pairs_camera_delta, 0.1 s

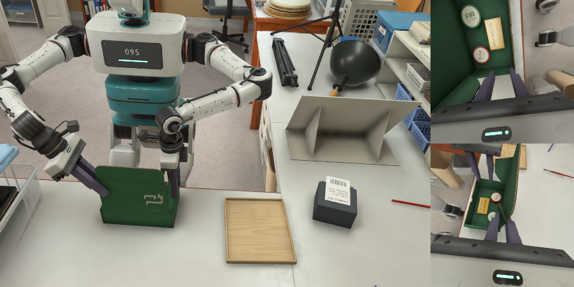R -313 127 975, 56 66 50, -4 62 -78, 17. L -126 141 1091, 0 79 62, 5 -62 79, 42. Base. Camera 871, 4 -78 -62

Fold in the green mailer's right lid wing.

R: position x=+1 y=+6 z=-4 rotation rx=+0.0 ry=+0.1 rz=+0.1 grip=-8 | L: position x=+1 y=+13 z=+12 rotation rx=+0.2 ry=-0.4 rz=-0.1
